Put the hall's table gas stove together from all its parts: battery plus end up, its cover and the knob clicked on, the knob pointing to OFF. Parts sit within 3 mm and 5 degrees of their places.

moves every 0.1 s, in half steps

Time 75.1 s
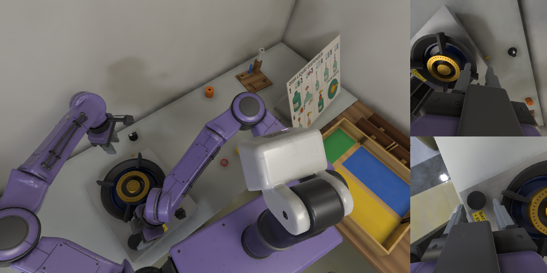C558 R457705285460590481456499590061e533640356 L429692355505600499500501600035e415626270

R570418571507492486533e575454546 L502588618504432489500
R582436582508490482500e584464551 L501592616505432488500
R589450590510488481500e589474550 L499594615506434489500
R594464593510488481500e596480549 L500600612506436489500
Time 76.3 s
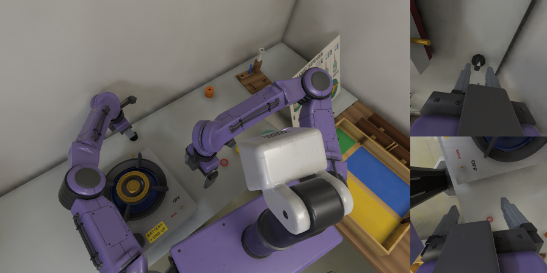C558 R503693332490599493439499579094e581633374 L429725389513598511438500578035e431649302

R594524598513490481500e592518502
R580528582512490484500e574520499
R561528564511492488500e555522499
R537522537506496492500e531514499
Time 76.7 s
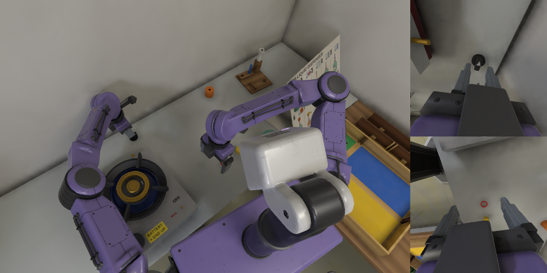C558 R516697346498600499435499576094e594637375 L429725389513598511438500578035e431649302

R519514518
hold
hold
hold
hold
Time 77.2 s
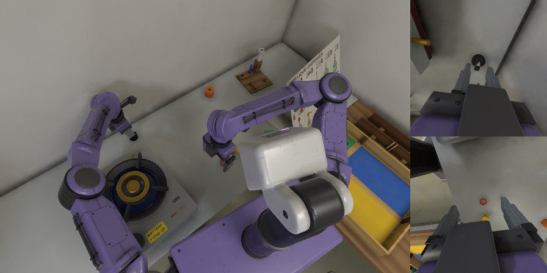C558 R517698347500600500435500576094e596637374 L429725389513598511438500578035e431649302

L504510502
L507522505
L510538505
L508544506
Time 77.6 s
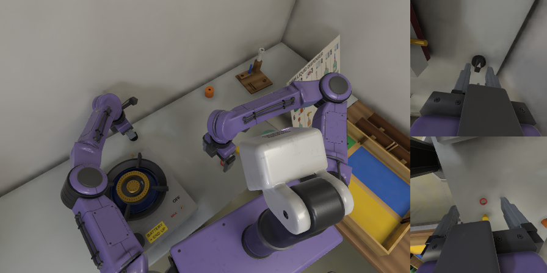C558 R517698347500600500435500576094e596637374 L430728389513598511438500578035e432651303

L507542505
L505534503
L503520503
L503510503500500500465
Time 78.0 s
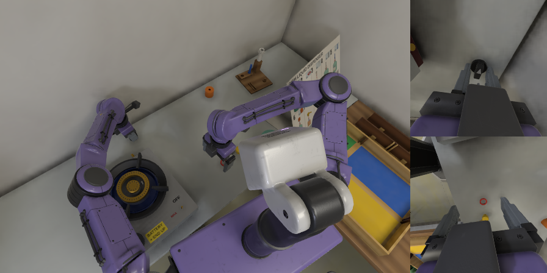C558 R517698347500600500435500576094e596637374 L431735390513598511438500578035e433655305

hold
L500500500
hold
L499496498
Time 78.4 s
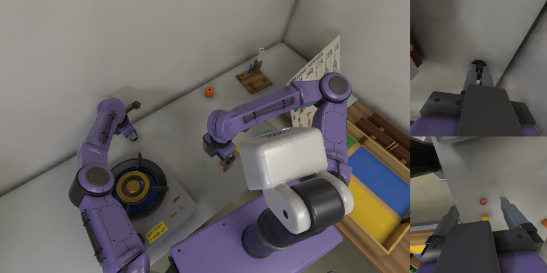C558 R517698347500600500435500576094e596637374 L431735390513599511438500578013e434655305

L500476497
L503448495500502500500
L511414488500506500500e479446479
L517388477500512500500e472430468
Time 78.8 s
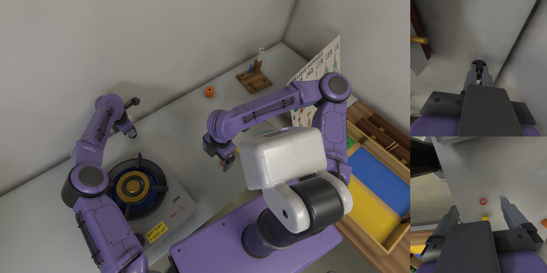C558 R517699347500600500435500576094e596637374 L432726389513599511439499580013e432650303

L528378462500520500500e466422455
R500498500 L539378447499528498500
L550388432499538498500
L558398420499544498500
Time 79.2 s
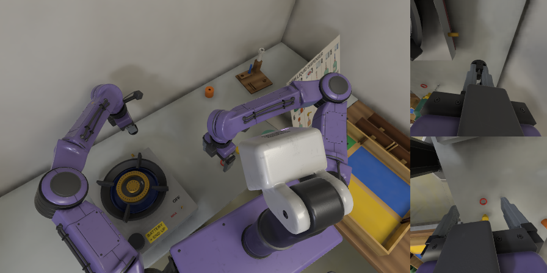C558 R517698347500600500435500576094e596637374 L438706380515598509454499589013e426636295

L564412409499550498500e468440430
L570424401499554498500e471450430
L575438394497558500500e472460432
L577448390497560500500e475468435
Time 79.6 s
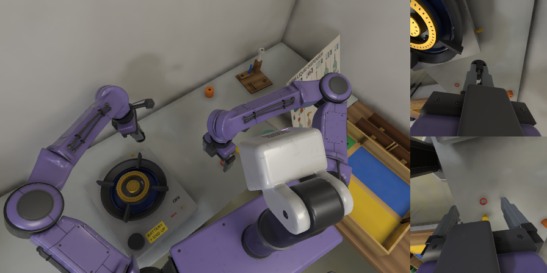C558 R517698347500600500435500576094e596637374 L450693364517598504483499599013e421627283

L580460388497562500500e479476439
L580470385497562500500e480482443
L582480384497564500500e482488449
L582488384499564498500e485492455
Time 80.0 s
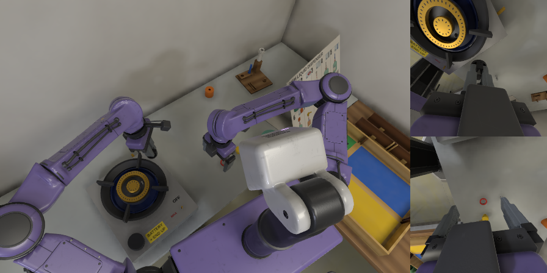C558 R517698347500600500435500576094e596637374 L463688345517599498519499598013e417623272

L582500384499564498500e486498462
L582510384499564498500e488502471
L580522385497564500500e490506482
L578534386497562500500e493510495
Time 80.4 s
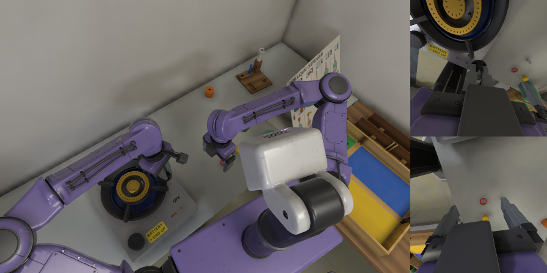C558 R517698347500600500435500576094e596637374 L477690325515599492553499585013e415623267

L572554394497558500500e494516508
L564570407499552498500e497520521
L549578431499538498500e497526530
L531572457500524500500e497528530
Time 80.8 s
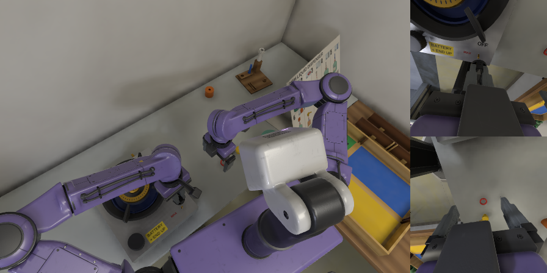C558 R517698347500600500435500576094e596637374 L487701311512598487574500567013e414626269

L516550478
hold
hold
hold
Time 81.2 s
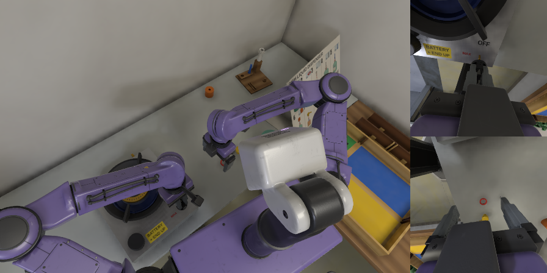C558 R517698347500600500435500576094e596637374 L488706309511599487576500565013e414628272

hold
hold
L498518501
L498536501
L498548501
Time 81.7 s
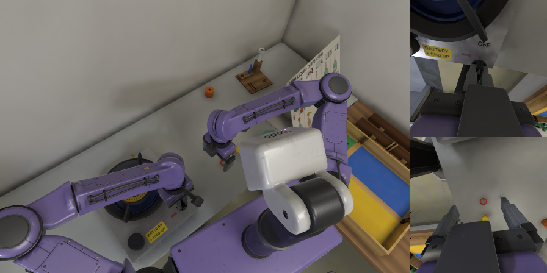C558 R517698347500600500435500576094e596637374 L488709309511598487576500565013e414629273

L498546501
L500540500
L500532500e496522511
L499524498500498500500e495520507
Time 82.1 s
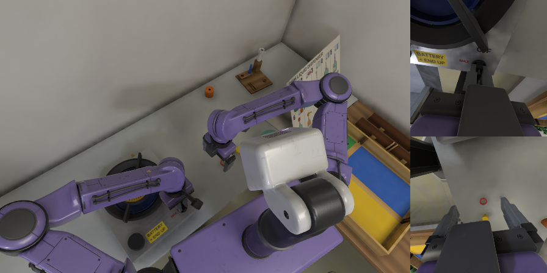C558 R517698347500600500435500576094e596637374 L488716309511598487576500565013e414632276

Le497510503
hold
L499504498
hold
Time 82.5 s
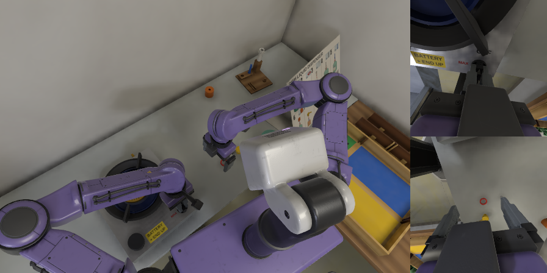C558 R517698347500600500435500576094e596637374 L488716309511598487576500565013e414633276

hold
L499510498
L499514498
L500520500
L502524499
L502526499
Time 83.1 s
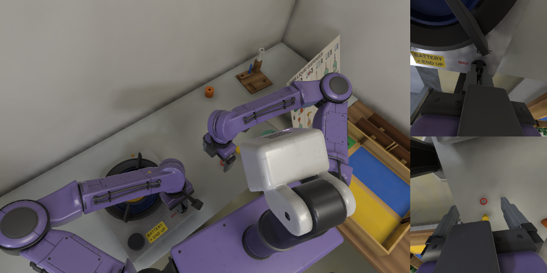C558 R517698347500600500435500576094e596637375 L488716309511599487576500565013e414633276

hold
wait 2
L500516500
L500506500
L500502500
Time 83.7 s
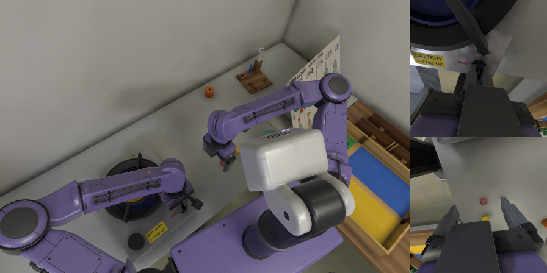C558 R517698347500600500435500576094e596637374 L488716309511598487576500565013e414633276

L498498501
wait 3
L498496501
hold
hold
L498496501500500500517
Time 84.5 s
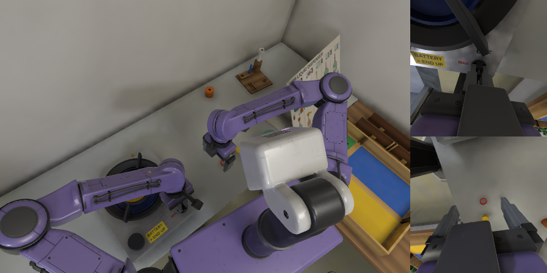C558 R517698347500600500435500576094e596637374 L488716309511598487576500565013e414633276

hold
hold
hold
L502496499
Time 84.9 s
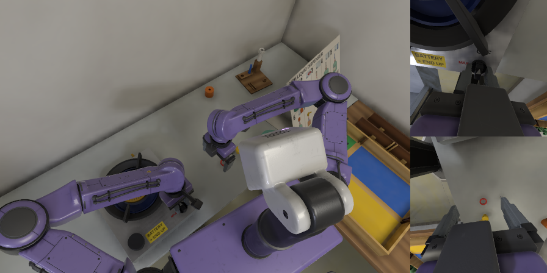C558 R517698347500600500435500576094e596637374 L488716309512598487576500565030e414632276

L502474499e496496490
L501444502
L501408513501500502500
L504384526505500503500e519440476
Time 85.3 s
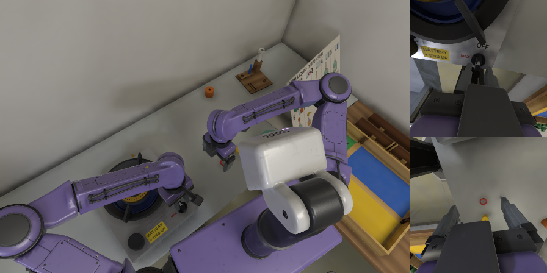C558 R517698347500600500435500576094e596637374 L488706311511599488576500565030e414629273

L507372544508500506500e531434486
L510376557511500509540e537438500
L510400563511500509540
L508430557509500511540
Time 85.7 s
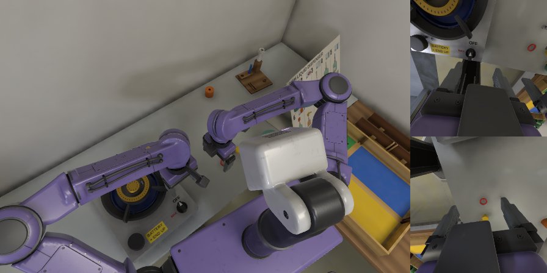C558 R517698347500600500435500576094e596637374 L489686320506600494576499565071e420619272

L505462539507500508525
hold
L501496507
hold
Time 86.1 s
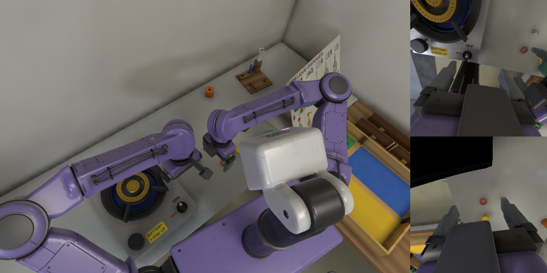C558 R517698347500600500435500576094e596637374 L490683323504600496576500565094e423615274

hold
hold
hold
hold
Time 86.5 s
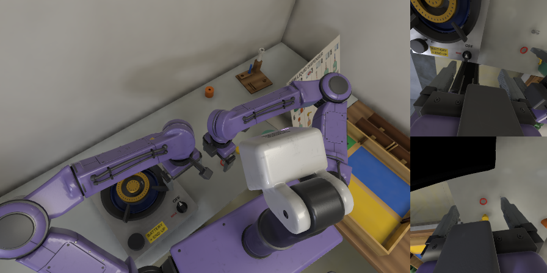C558 R517698347500600500435500576094e596637374 L490683324504600496576500565094e423615274

hold
hold
hold
hold
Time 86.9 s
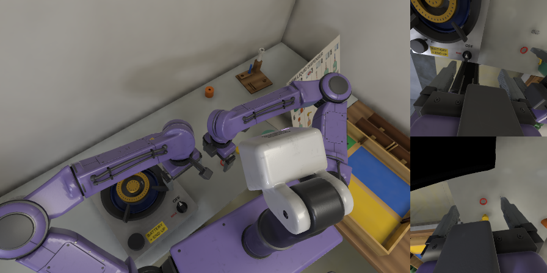C558 R517698347500600500435500576094e596637374 L490683324504600496576500565094e423615274

done
